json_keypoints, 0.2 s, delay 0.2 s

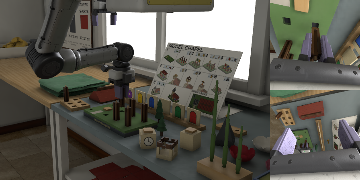R 640 -200 358, 0 0 -100, 0 -100 0, 94. L 269 -40 98, 0 0 -100, -1 -100 0, 18. Base. Camera -781 705 459, 76 -59 -26, -61 -79 1
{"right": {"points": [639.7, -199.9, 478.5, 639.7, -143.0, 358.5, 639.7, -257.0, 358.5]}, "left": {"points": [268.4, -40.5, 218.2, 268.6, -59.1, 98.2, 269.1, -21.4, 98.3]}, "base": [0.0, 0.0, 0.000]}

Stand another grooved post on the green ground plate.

{"right": {"points": [639.5, -200.1, 478.3, 639.5, -143.2, 358.3, 639.5, -257.2, 358.4]}, "left": {"points": [269.3, -40.8, 201.3, 269.6, -50.6, 81.2, 269.9, -30.6, 81.3]}, "base": [-0.2, 0.0, 0.000]}
